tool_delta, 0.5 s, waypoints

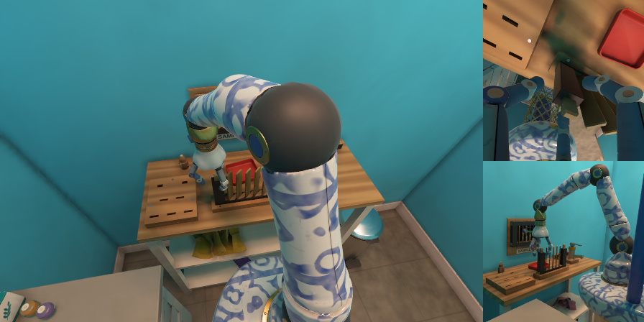R -84 559 429, 5 100 0, 99 -5 17, 58, tips 0 -37 147, 32 18 147, -32 19 146. Base. Camera 708, 0 74 67, 100 0 0

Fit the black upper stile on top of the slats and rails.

R500503436500500501504t500499500i501501500m499501500 B500500500
